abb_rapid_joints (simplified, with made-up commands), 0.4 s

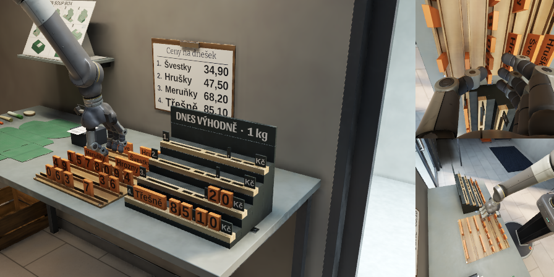R joints -25 36 -36 124 52 32 -80, 540 -40 992, 18 4 -98, 96 23 18, 20, tips 0 -7 173, 30 39 178, 0 36 178, -30 37 178. Torso joints 901. Camera -56 -1275 1517, 61 71 -34, 76 -65 0
MoveAbsJ [-24.9,35.9,-36.2,124.3,51.8,31.8,-80.5], v10, fine, tool0;
g_MoveTo 19.7;
Set_thumb [0.0,-7.0,173.0];
Set_index [30.3,38.8,177.8];
Set_middle [0.0,36.0,178.1];
Set_ring [-30.3,37.2,178.5];
Set_torso [901.2];

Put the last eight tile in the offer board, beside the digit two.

MoveAbsJ [-33.0,38.4,-33.0,124.6,56.4,27.5,-72.6], v300, fine, tool0;
Set_thumb [0.0,-6.7,172.9];
Set_index [30.3,38.3,178.4];
Set_middle [0.0,36.0,177.7];
Set_ring [-30.3,36.9,178.4];
